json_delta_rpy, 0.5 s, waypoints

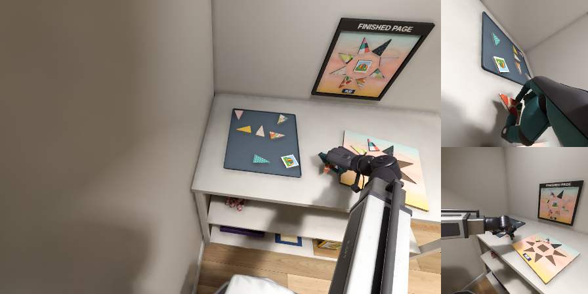R 654 52 37, 32 3 -95, 33 93 14, 11, tips 17 25 104, 18 70 105, 7 33 71, -8 29 65, -17 31 57. Base. Camera 20 207 770, 55 29 -78, 48 -88 0

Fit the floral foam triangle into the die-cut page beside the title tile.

{"arm": {"position": {"x": 42.7, "y": -130.9, "z": -0.8}, "rotation": {"roll": -6.2, "pitch": 1.3, "yaw": -3.4}, "grip": 0.00, "thumb": {"thumb_x": 0.7, "thumb_y": 5.5, "thumb_z": -2.2}, "index": {"index_x": 0.8, "index_y": -5.5, "index_z": -1.7}, "middle": {"middle_x": -0.4, "middle_y": -0.4, "middle_z": 0.4}, "ring": {"ring_x": -0.2, "ring_y": 0.2, "ring_z": -1.1}, "little": {"little_x": 0.9, "little_y": 0.1, "little_z": 1.1}}, "base": {"forward": -0.1, "left": 0.0, "turn_left": 0.0}}
